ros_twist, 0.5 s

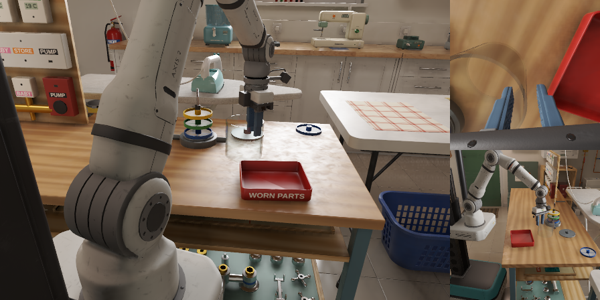R 582 -69 105, 0 0 -100, -73 -68 0, 28. Base. Camera -239 -246 431, 86 28 -43, 31 -95 2

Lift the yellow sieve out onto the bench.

twist: {linear: {x: -0.010, y: 0.018, z: 0.076}, angular: {x: -0.04, y: -0.04, z: 0.00}}
gripper: {position: 0.038}
cmd_vel: {linear: {x: 0.000, y: 0.000}, angular: {z: 0.000}}
